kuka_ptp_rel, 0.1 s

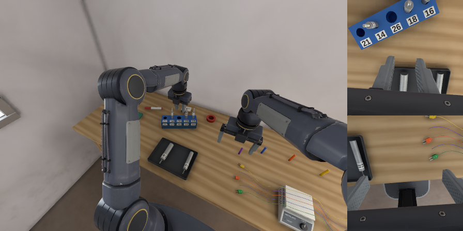R joints -50 34 -27 89 -4 69 27, 445 -28 1058, 0 0 -100, 0 -100 0, 110. L joints 0 36 -4 73 -19 64 1, 584 277 1012, 12 -1 -99, -4 -100 0, 31. Torso joints 532. Camera 46 38 1548, 63 33 -71, 46 -89 0

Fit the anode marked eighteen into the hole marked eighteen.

END
